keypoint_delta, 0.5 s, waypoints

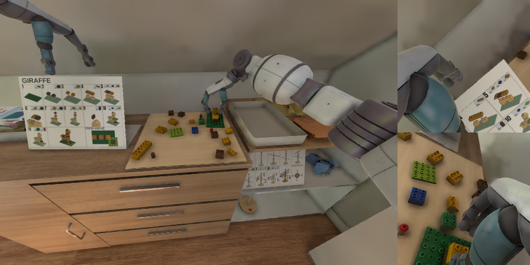R 81 319 632, 0 100 -1, -97 0 23, 41, tips 21 27 153, 30 89 155, 5 88 154. L -437 84 505, 0 100 0, -20 0 -98, 119, tips 21 14 152, 30 -130 154, 6 -130 154. Base. Camera 1251, 0 59 80, 100 0 0

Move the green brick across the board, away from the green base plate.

R472500487477500474521499531t500500500i500500500m500500500 L500500500 B500500500
